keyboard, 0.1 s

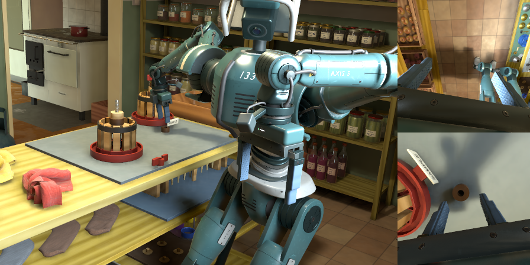R -116 570 2034, 15 98 10, 50 1 -86, 57. L 140 346 826, 0 100 0, -61 0 79, 110. Base. Camera 1446, 2 29 96, 100 -6 0

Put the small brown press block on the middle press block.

R> d2 f6 w2 e1
